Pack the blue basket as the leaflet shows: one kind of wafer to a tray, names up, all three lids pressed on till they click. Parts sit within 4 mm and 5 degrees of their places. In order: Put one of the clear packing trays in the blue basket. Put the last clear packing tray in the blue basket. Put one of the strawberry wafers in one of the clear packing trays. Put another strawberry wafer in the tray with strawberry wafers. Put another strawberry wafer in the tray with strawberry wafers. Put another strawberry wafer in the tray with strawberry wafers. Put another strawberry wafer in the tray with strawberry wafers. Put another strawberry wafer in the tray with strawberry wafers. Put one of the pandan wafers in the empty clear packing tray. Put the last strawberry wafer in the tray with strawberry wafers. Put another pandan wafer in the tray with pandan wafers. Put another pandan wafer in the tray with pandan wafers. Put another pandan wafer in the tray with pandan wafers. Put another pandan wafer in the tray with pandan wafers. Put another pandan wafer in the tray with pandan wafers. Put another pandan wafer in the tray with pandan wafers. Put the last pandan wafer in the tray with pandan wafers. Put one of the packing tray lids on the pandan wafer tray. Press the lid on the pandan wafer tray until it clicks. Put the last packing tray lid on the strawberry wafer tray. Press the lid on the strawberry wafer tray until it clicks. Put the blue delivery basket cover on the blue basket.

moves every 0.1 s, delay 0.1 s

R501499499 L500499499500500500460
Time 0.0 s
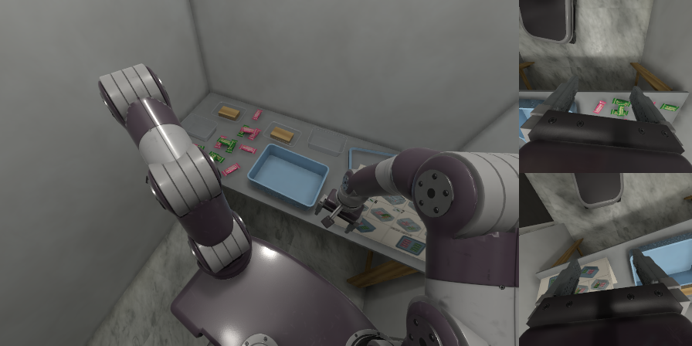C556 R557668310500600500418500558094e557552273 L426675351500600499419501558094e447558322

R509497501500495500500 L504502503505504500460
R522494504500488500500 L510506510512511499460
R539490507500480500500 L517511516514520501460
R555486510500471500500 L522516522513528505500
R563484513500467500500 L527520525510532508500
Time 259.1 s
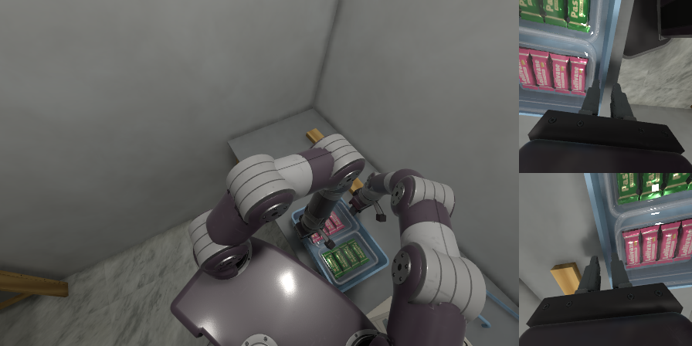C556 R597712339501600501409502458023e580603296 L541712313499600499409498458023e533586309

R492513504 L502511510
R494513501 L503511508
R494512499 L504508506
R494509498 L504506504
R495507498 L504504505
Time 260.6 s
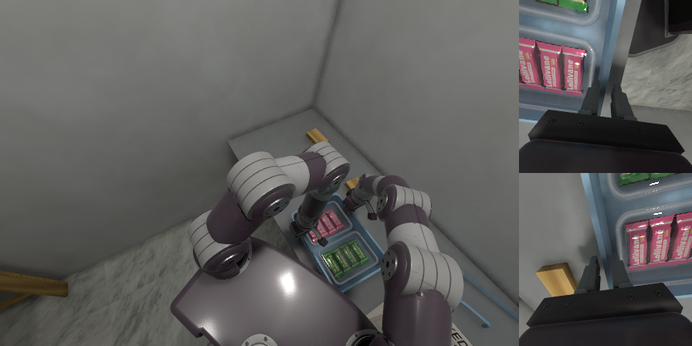C556 R596721343501600500410501457024e580613297 L539721316500600500410500457024e531594311

R500493499 L499492499
R499493499 L500493500
R497495498499500500505 L501496500500500500505
R495497497 L503498500
R494499497500500500500 L504499501
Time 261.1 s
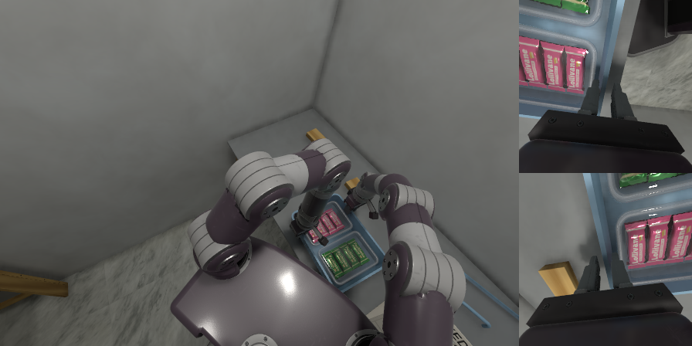C556 R595719342501600499410500457029e579611297 L540718317500600500410500457029e532591312

R496503498 L502502501
R499505499 L500506500
R500506499 L500506500
R500507498 L500505500
R500508498 L500505500
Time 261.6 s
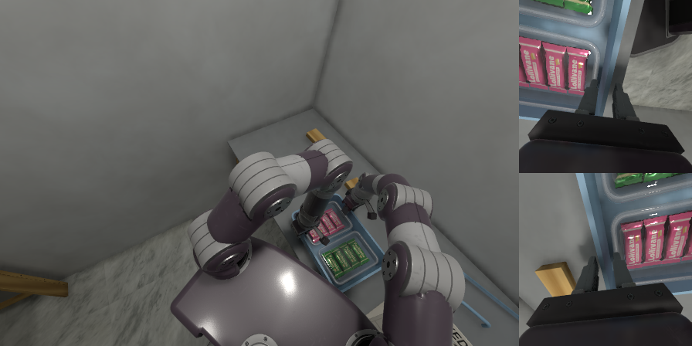C556 R595720343500600500410500457029e580612298 L541720318500600500410500457029e533593313

hold
hold
R500503499 L500501500
R500497499 L500495500
R500483499 L500482500
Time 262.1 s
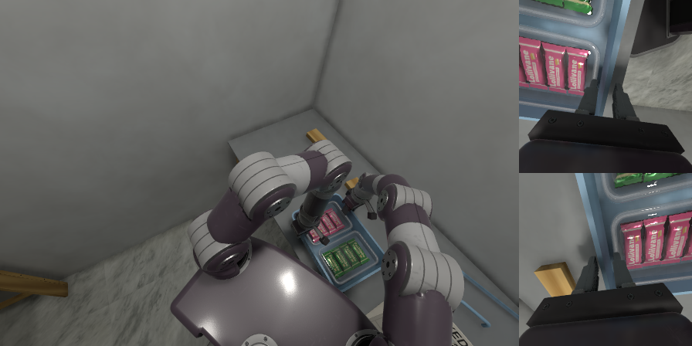C556 R594720343500600500410500457029e580611298 L541719317500600500410500457029e533592313

R502468496 L499469499
R512465483500499500500 L498466497
R525472469500497500511 L498472497
R537484459500496500500 L499484498
R544495453499497500500
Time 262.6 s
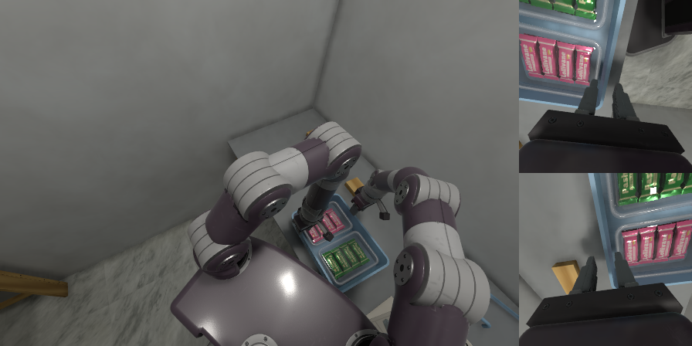C556 R605706331500600500411500454040e586594291 L541705317500600500410500457029e533578312

R546499450499497500500
R546499449499496500500
R545499449499496500500
R544499448500496499500
R545499448500496499500
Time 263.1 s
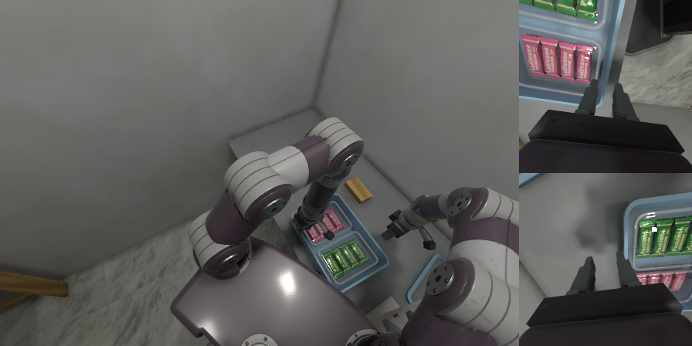C556 R629705304500600501415500448040e604589276 L540705317500600500410500457029e532578312

R545500449499496500500
R545499450499497499500
R546499450499497499500
R545499449499496499500
R544499449499496499500
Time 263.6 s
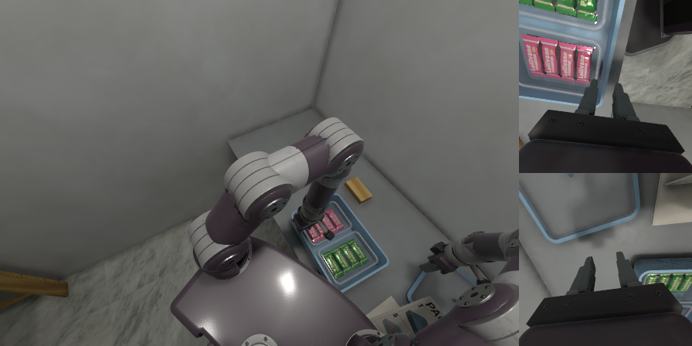C556 R654705277500600500419500442040e619591258 L540705317500600500410500457029e532578312

R544499449499496500500
R545498450499497500500
R545499449499497499500
R541502453499496499500
R527511467
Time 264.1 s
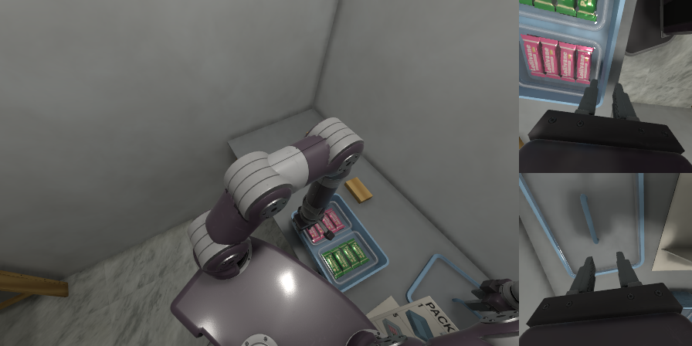C556 R676706253499600500422500437040e629601240 L540705317500600500410500457029e532578312

R514519482
R505513494
hold
R499499500
hold
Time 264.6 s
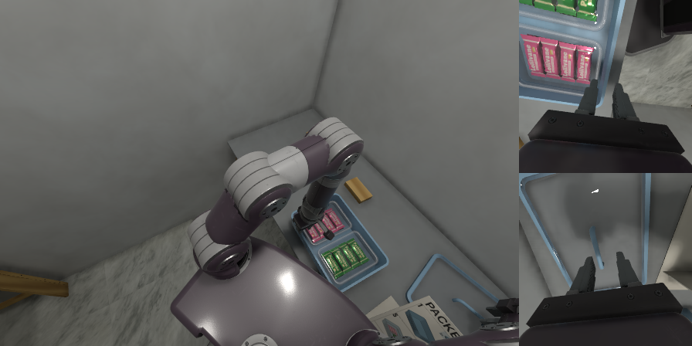C556 R682711247500600500423500436040e631608237 L540705317500600500410500457029e532578312

hold
hold
hold
hold
R498498501 L498500501
hold
